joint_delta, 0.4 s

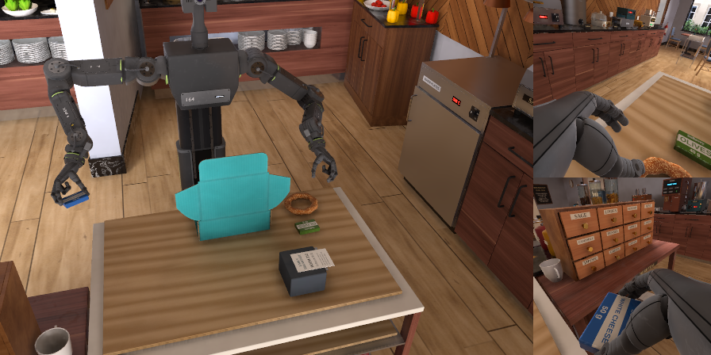R joints 32 97 -60 112 13 -36 151, 490 -504 165, 65 26 -71, 41 -91 4, 71, tips 13 -4 105, 20 80 106, 5 80 106, -8 36 47, -18 35 42. L joints -6 55 -6 117 18 -50 108, 520 345 116, 57 -48 -67, -60 -80 6, 44, tips 13 -11 105, 20 -67 106, 5 -67 105, -8 -34 56, -18 -33 50. Torso joints 861. Base. Camera 1822 -269 1073, -79 25 -56, 28 96 2

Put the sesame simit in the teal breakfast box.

R527395567548616507275485t500517502i500490501m500491500r500500500l500500500 L545449451458460491489501t500500500i500500500m500500500r500500500l500500501 B500500500
